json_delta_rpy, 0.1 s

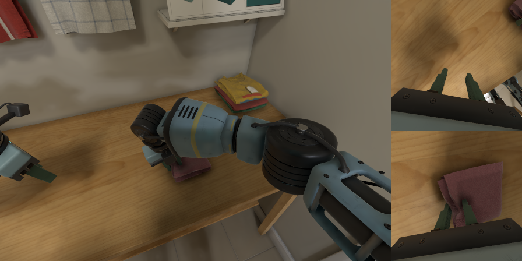R 540 71 20, 12 -18 -98, 41 -89 21, 27. L 431 363 145, 21 -7 -97, -47 -88 -4, 43. Base. Head 0 45. Camera 191 0 522, 71 0 -71, 0 -100 0

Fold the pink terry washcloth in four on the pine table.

{"right": {"position": {"x": 0.5, "y": -1.7, "z": -0.3}, "rotation": {"roll": -1.0, "pitch": -0.5, "yaw": 0.0}, "grip": 0.18}}
